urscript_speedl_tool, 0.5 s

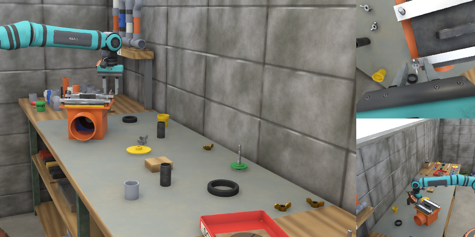R -296 361 1948, 0 100 0, -100 0 -3, 40. Camera 547, 1 24 97, 100 -2 0

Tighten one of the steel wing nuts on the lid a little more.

speedl(in_tool([0.001, 0.000, -0.001, 0.00, 0.00, 0.00]), a=5)
rq_move(255)
